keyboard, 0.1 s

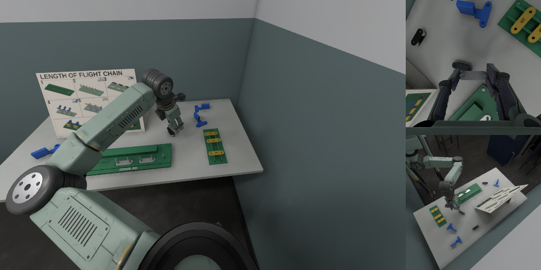R -129 435 502, 3 95 32, 71 21 -67, 54. Base. Camera 530, 0 71 71, 100 0 0

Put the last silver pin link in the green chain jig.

> a22 r1 s12 q4 x9
